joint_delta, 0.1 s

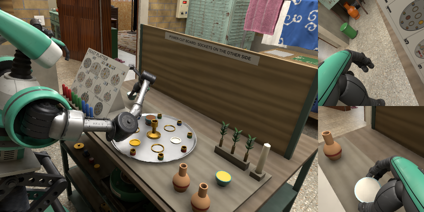R joints 81 13 -48 67 -103 68 -163, 654 70 71, -30 48 -82, 85 53 0, 48, tips 15 12 125, 24 74 125, 6 75 125, -10 40 60, -21 40 54. L joints 91 113 -47 121 97 -78 23, 410 456 203, -1 0 -100, -98 -17 1, 67, tips 15 -6 125, 24 -88 126, 6 -88 125, -10 -40 66, -22 -39 60. Torso joints 155. Base. Camera -71 -927 620, 61 65 -45, 75 -66 7

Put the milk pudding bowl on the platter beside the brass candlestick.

R484573519559510512521485t503539490i498480495m500481494r500501497l500501498 L500500500500500500500501t500500500i500500500m500500500r500501500l500500500 B500500500
